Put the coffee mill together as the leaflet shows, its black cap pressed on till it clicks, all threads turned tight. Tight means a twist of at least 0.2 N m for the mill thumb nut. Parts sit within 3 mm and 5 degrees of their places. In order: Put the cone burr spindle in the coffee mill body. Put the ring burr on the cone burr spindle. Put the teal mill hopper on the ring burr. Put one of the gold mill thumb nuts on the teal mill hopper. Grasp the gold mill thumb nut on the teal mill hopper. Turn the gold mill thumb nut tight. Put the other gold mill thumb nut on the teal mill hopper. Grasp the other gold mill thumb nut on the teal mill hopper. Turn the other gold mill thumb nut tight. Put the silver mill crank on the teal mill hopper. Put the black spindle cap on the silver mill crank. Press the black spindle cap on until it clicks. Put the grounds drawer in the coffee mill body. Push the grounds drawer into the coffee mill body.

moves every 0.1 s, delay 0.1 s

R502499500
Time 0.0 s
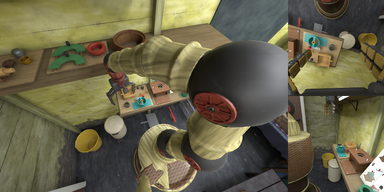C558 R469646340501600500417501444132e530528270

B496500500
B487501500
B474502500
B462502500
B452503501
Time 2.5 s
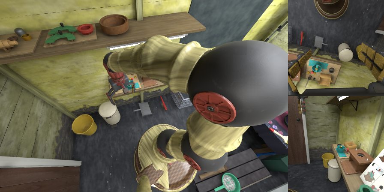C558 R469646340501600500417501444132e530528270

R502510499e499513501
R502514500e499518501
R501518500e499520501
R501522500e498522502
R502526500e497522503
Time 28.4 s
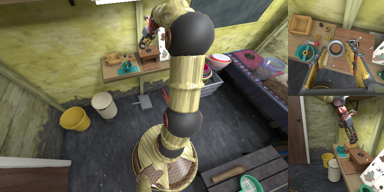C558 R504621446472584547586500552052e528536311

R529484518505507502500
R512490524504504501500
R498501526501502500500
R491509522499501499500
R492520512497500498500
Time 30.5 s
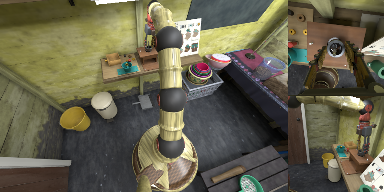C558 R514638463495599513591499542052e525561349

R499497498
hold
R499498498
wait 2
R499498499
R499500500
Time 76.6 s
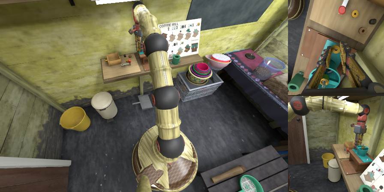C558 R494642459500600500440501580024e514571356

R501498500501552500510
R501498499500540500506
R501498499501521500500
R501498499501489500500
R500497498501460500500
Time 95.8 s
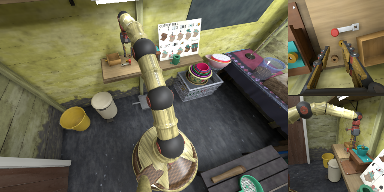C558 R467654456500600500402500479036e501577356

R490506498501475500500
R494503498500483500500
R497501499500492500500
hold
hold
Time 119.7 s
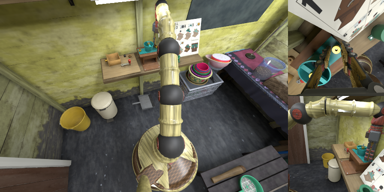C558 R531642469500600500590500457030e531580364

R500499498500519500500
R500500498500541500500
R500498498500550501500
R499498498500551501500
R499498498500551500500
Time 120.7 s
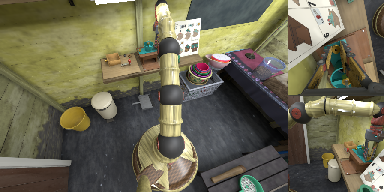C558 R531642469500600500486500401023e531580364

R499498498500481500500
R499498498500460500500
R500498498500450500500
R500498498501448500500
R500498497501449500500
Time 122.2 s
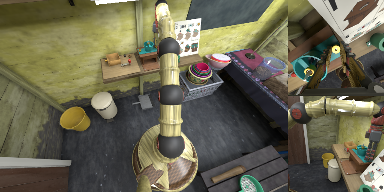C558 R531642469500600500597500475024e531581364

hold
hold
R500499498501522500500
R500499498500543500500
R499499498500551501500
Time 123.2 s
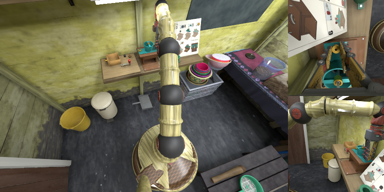C558 R531642469500600500514500401023e531580364

R499499498500531500506
R499499498500509501500
R499499498500481501500
R499499498500459500500
R500497498501450500500
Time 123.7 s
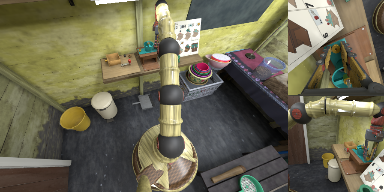C558 R531642469500600500497500400029e531581364

R500496498501448500500
R501497497501448500500
R500499498500449499500
R500498498500449499500
R499499498501452500487
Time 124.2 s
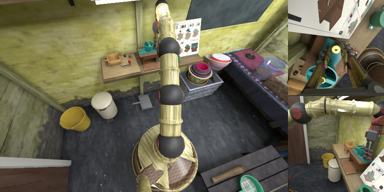C558 R531642469500600500575500434029e531581364

R500498497501469500500
R500497497500491500500
R500498498500519500500
R500499498500541500500
R500498498500550501500
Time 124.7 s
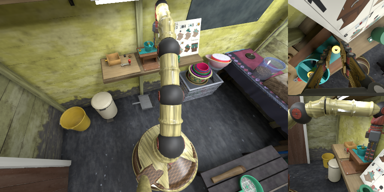C558 R531642469500600500589500455024e531580364

R499498498500551501500
R499498498500551500500
R499498498500552500490
R499498498500552501500
R499498498500548501510
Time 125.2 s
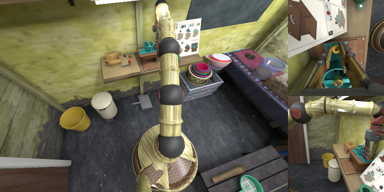C558 R531642469500600500513500401024e531580364

R499498498500530501506
R499498498500508500500
R499498498500481500500
R499498498500460500500
R500498498500450500500
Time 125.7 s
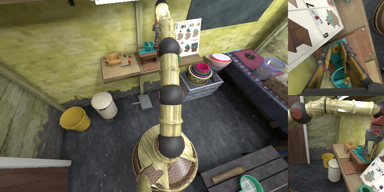C558 R531642469500600500497500400029e531580364

R500498498501448500500
R500498497501449500500
R500498497501449499500
R500498498500448499500
R499499498500452500486
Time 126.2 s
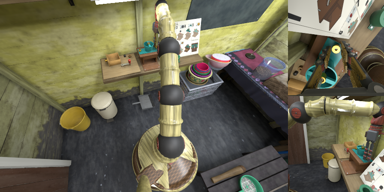C558 R531642469500600500581500441030e531580364

R500499498500470500500
R500497497500491500500
R500497497500518500500
R500499498500541500500
R500499498500550500500
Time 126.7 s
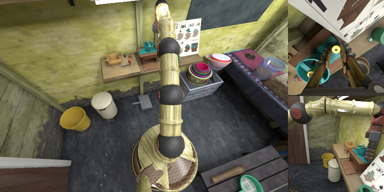C558 R531642469500600500589500455024e531580364

R500499498500551500500
R500499498500552501500
R499499498500552501490
R499499498500551500500
R499499498500548500510
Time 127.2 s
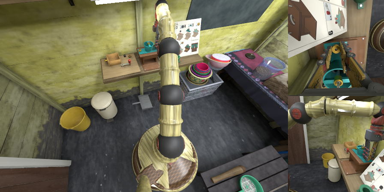C558 R531642469500600500513500401024e531580364

R499499498500531500506
R499498498500509500500
R499498498500481500500
R499498498500459500500
R500498497501450500500
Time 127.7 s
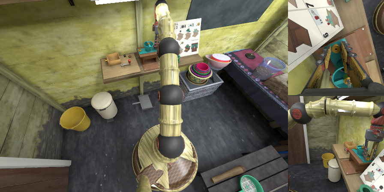C558 R531642469501600500497500400030e531581364

R501498497501448500500
R501497498500448500500
R500499499500449500500
R499500498500449500500
R500497497501452499486
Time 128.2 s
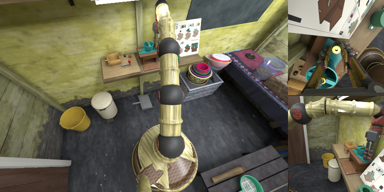C558 R531642469500600500581500441030e531581364

R500496497501469499500
R500497497500492500500
R500500498500519501500
R500500499500540501500
R500498498500550500500
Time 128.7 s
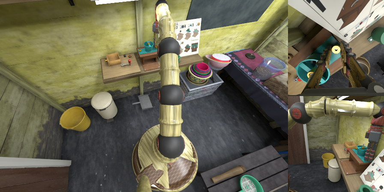C558 R531642469500600500589500455024e531580364

R499497498500552500500
R499497498500551500500
R499497498500551500500
R499497498500551500500
R499497498500548501510
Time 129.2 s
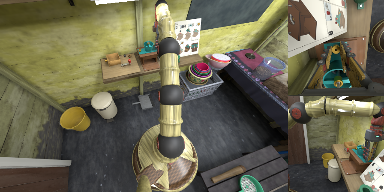C558 R531642469500600500513500401024e531580364

R499497498500531501506
R499497498500509500500
R499498498500481500500
R500499498500459500500
R501498498500450500500
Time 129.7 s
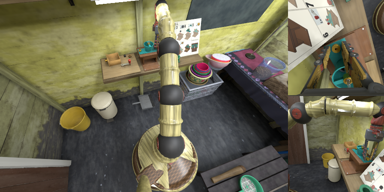C558 R531642469500600500489500401034e531580364

R500498497501449500500
R499498497501449500500
R500497497501449499500
R500499498500448499500
R500499498500452500486
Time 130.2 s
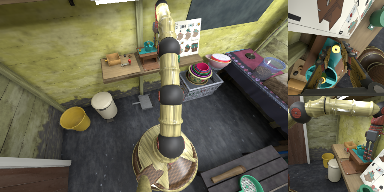C558 R531642469500600500581500441030e531580364

R500499498500469500500
R500497498501488500500
hold
R500498498500500500500
hold
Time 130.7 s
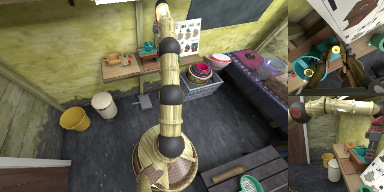C558 R531642469500600500597500475024e531580364

hold
hold
hold
R499499498500521500500
R499499498500543500500
R499499498500551500500
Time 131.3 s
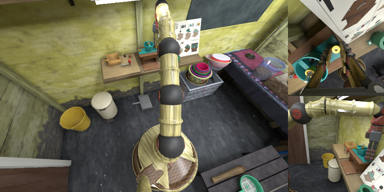C558 R531642470500600500593500464024e531581364

R499499498500551500500
R499499498500551501500
R499499498500552501500
R499499498500552501500
R499499498500548500510
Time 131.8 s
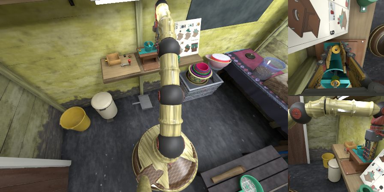C558 R531642469500600500523500403024e531580364

R499499498500531500506
R499499498500509501500
R499498498500481501500
R500497498500459500500
R500497498501450499500
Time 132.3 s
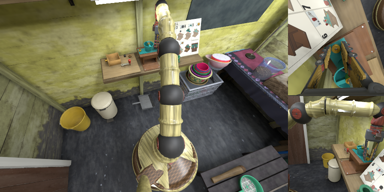C558 R531642469500600500481500402030e531580364

R500498497501449499500
R500498497500449500500
R500499498500448500500
R500499499501448500500
R500497498501452500486
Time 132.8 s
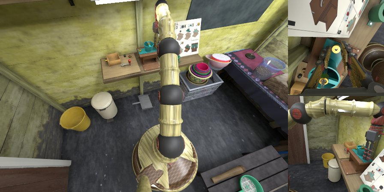C558 R531642469500600500575500434030e531581364

R500497497500470500500
R500499497500492500500
R499499498500519500500
R499497498500540500500
R500498498500549500500
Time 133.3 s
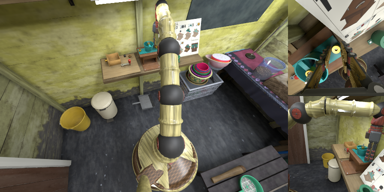C558 R531642469500600500593500462025e531580364

R499498498500551500500
R499498498500552500500
R499498498500552500500
R499498498500551501490
R499498498500548501510
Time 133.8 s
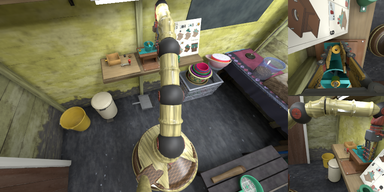C558 R531642469501600500523500403024e530580364

R499498498500531501506
R499498498500509500500
R499498498500481500500
R499498498500459500500
R500498498500450500500
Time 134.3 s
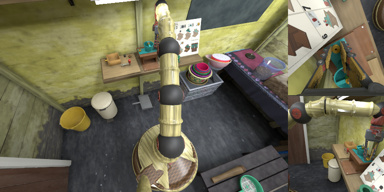C558 R531642469500600500488500401028e531580364

R500498498501448500500
R500498497501448500500
R500498497500449500500
R500498498500449499500
R500499499501452499486
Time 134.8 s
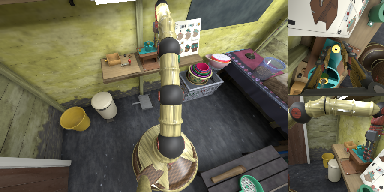C558 R531642469500600500575500434030e531580364

R499498498501469500500
R500498497500492500500
R500498497500519500500
R500498498500540501500
R500498498500550501500
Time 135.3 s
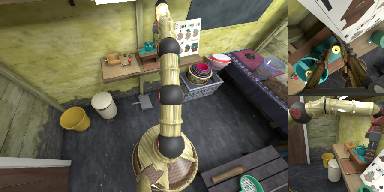C558 R531642469500600500593500462027e531580364

R500498498500552500500
R499498498500551500500
R499498498500551500500
R499498498500551501500
R499498498500548501510
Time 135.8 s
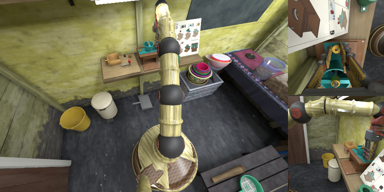C558 R531642469500600500532500405024e531580364

R499498498500531501506
R499498498500509500500
R499498498500481500500
R499498498500459500500
R500498498500450500500
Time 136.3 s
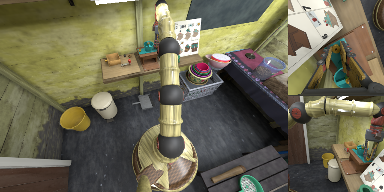C558 R531642469500600500489500401027e530580364

R501498498500449500500
R500498497501449500500
R500498497501448500500
R500497497501448499500
R500499498500452499486
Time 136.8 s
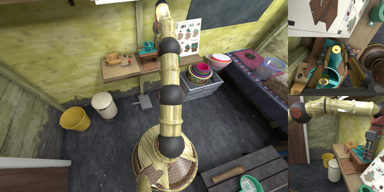C558 R531642469500600500575500434030e531580364

R499499498500469500500
R500499498500491500500
R500497498500519500500
R500497498500541500500
R499498498500550500500
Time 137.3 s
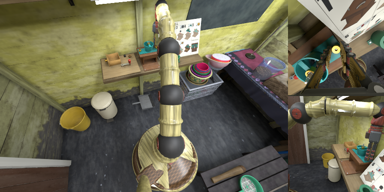C558 R531642469500600500593500463024e531581364

R499497498500552500500
R499497498500552501500
R499497498500551501500
R499497498500551500500
R499497498500548500510
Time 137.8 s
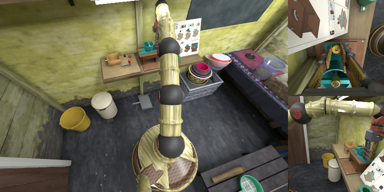C558 R531642469500600500532500405024e531581364

R499497498500531500506
R499497498501509501500
R499497498501481501500
R500498497500459500500
R500499498500450499500
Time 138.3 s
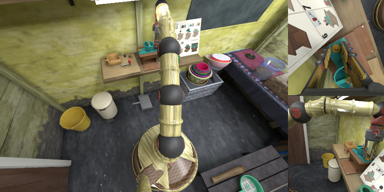C558 R531642469500600501488501401033e531580363

R500499498500448499500
R500498498500448500500
R500498498501449500500
R500498498501449500500
R500497497501452500486
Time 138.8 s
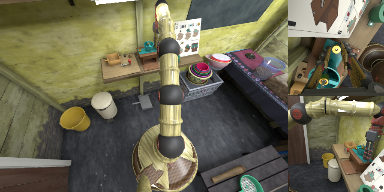C558 R531642469500600500568500427030e531580364

R500499497500469500500
R500499498500488499500
hold
hold
hold
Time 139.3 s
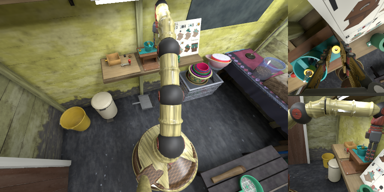C558 R531642469500600500597500476024e531580364

hold
R500498498500521500500
R500498498500543501500
R500498498500551501490
R499498498500551500500
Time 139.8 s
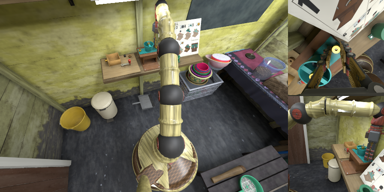C558 R531642469500600500585500447024e531581364

R499498498500551500500
R499498498500552500500
R499498498500552501500
R499498498500548501510
R499498498500530500506
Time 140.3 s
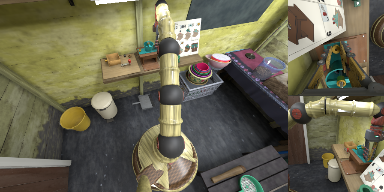C558 R531642469500600500503500400023e531581364

R499497498500508500500
R499497498501481500500
R499498498501460500500
R500498497500450500500
R500499498500448500500
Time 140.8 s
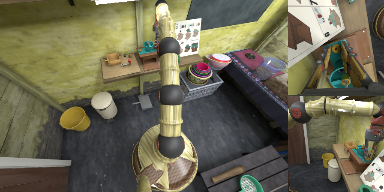C558 R531642469500600501507501400030e531580363

R500499498500449500500
R500498498501449499500
R500497498501449499500
R499497497500452500487
R500499498500469500500
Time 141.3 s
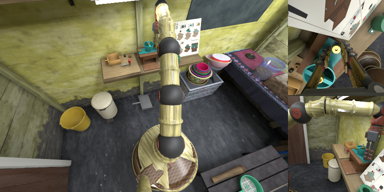C558 R531642469500600500586500449030e531580364

R500499498500491500500
R500498497500519500500
R500498497500541500500
R499497497500550500500
R499497497500551501500
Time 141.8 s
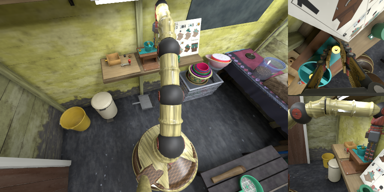C558 R531642469500600500584500446024e531580364

R499497497500551501490
R499497498500549501500
R500497498500538500500
R500498497500492500500
R499498497
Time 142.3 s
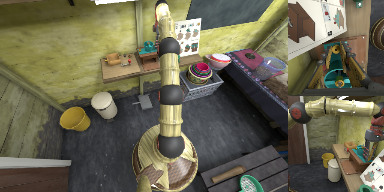C558 R531642469500600500513500401024e531580363

hold
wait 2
R500498498500500500510
R500498498500500500506
hold
hold
